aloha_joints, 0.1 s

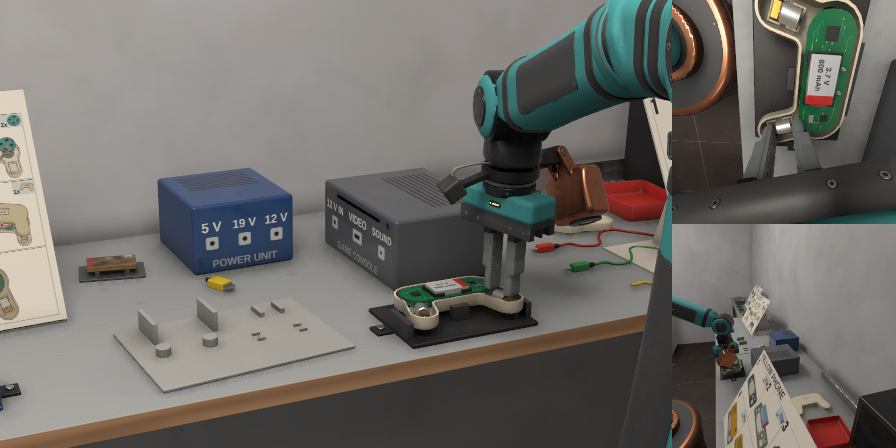R joints 14 -14 125 1 68 58, 479 -101 50, 2 0 -100, 95 31 2, 21. Camera -591 572 542, 87 -37 -32, -39 -92 1
[0.242, -0.251, 2.186, 0.010, 1.186, 1.013, 0.19]

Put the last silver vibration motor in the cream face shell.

[0.241, -0.257, 2.168, 0.010, 1.211, 1.014, 0.19]
